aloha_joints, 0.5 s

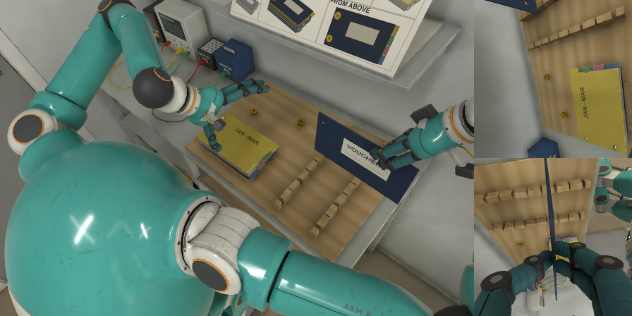R joints 5 88 51 104 -55 104 46, 357 -405 283, 9 52 -85, -95 30 8, 0, tips 0 -6 145, 12 7 146, -12 7 146. L joints 127 33 -65 134 -110 94 -83, 349 -92 261, 54 -34 -77, -65 41 -64, 126, tips 0 92 134, 12 -91 135, -12 -91 135. Torso joints 400. Base. Camera -37 -397 786, 44 40 -81, 49 -86 -16
[2.219, 0.581, -1.131, 2.338, -1.913, 1.635, -1.447, 1.00, 0.000, 0.092, 0.134, 0.012, -0.091, 0.135, -0.012, -0.091, 0.135, 0.086, 1.533, 0.891, 1.814, -0.961, 1.817, 0.800, 0.00, 0.000, -0.006, 0.145, 0.012, 0.007, 0.146, -0.012, 0.007, 0.146, 0.400, 0.000, 0.000, 0.000]

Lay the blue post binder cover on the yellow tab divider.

[2.373, 0.448, -1.129, 2.323, -2.044, 1.687, -1.395, 1.00, 0.000, 0.092, 0.135, 0.012, -0.091, 0.135, -0.012, -0.091, 0.135, 0.060, 1.600, 0.850, 1.831, -0.681, 1.759, 1.143, 0.00, 0.000, 0.023, 0.125, 0.012, -0.015, 0.133, -0.012, -0.016, 0.133, 0.399, 0.000, 0.000, 0.000]
